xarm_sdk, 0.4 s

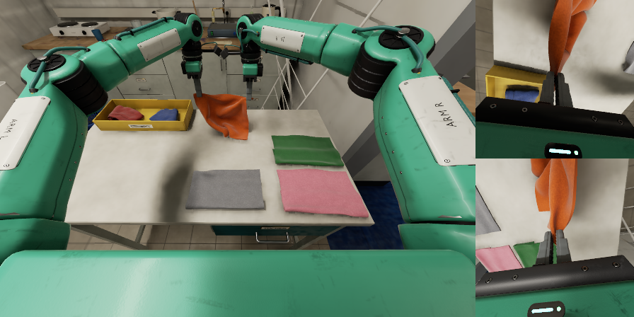R 720 -45 1039, -12 -1 -99, 99 -5 -12, 7. L 745 158 1037, -13 0 -99, -99 -10 13, 4. Base. Head 0 52. Camera 133 0 1384, 62 0 -79, 0 -100 0
right.set_servo_cartesian([720.3, -45.2, 1038.9, -173.1, 0.9, 87.4])
right.set_gripper_position(51)
left.set_servo_cartesian([745.0, 157.5, 1037.2, 172.5, 0.6, -84.4])
left.set_gripper_position(31)
base.move(0.0, 0.0, 0.0)
head.move(-0.1, 51.6)

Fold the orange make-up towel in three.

right.set_servo_cartesian([693.3, -45.9, 1075.4, -169.4, 0.6, 88.8])
right.set_gripper_position(58)
left.set_servo_cartesian([715.1, 158.4, 1074.1, 168.5, 0.5, -86.7])
left.set_gripper_position(0)
head.move(0.0, 51.6)
